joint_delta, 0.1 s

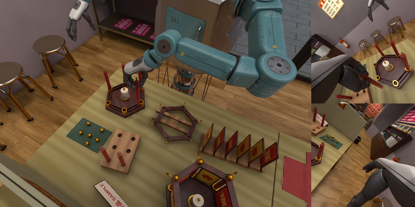R joints 19 104 -24 133 63 -47 53, 400 -380 1035, 0 0 -100, 100 0 0, 96, tips 15 -12 123, 24 105 124, 6 106 125. L joints 84 35 -81 112 65 -62 27, 461 36 1018, 1 0 -100, -61 80 0, 9, tips 14 -33 124, 24 -59 125, 6 -56 125. Torso joints 342. Base. Camera 762 377 1500, -47 -38 -80, -66 75 3

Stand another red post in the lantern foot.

R500499501500500499500500i500500500m500500500 L476480485552435482577491t500497499i500502500m500501500
